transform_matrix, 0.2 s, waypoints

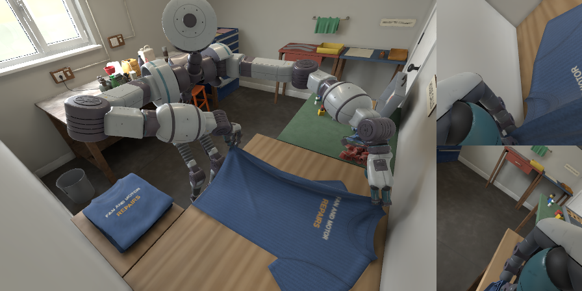R 448 -29 131, -2 6 -100, -30 95 7, 0, tips 22 51 151, 31 71 154, 6 70 153. L 1044 146 133, 29 12 -95, -56 82 -6, 0, tips 23 -52 151, 30 -72 154, 6 -68 152. Base. Camera 1077 -550 797, -64 44 -63, 61 78 -8
right matrix: -0.954 -0.298 -0.019 0.448 -0.299 0.952 0.065 -0.029 -0.001 0.067 -0.998 0.131; gripper: 0.000; thumb: 0.022 0.051 0.151; index: 0.031 0.071 0.154; middle: 0.006 0.070 0.153
left matrix: -0.774 -0.563 0.290 1.044 -0.553 0.824 0.124 0.146 -0.309 -0.064 -0.949 0.133; gripper: 0.000; thumb: 0.023 -0.052 0.151; index: 0.030 -0.072 0.154; middle: 0.006 -0.068 0.152
base: 0.000 0.000 0.000

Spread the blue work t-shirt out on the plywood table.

right matrix: -0.953 -0.300 -0.025 0.446 -0.301 0.951 0.075 -0.023 0.001 0.079 -0.997 0.152; thumb: 0.025 0.076 0.140; index: 0.029 0.053 0.147; middle: 0.006 0.063 0.150
left matrix: -0.764 -0.570 0.302 1.041 -0.560 0.819 0.126 0.155 -0.319 -0.073 -0.945 0.155; thumb: 0.025 -0.074 0.141; index: 0.029 -0.052 0.146; middle: 0.007 -0.064 0.151
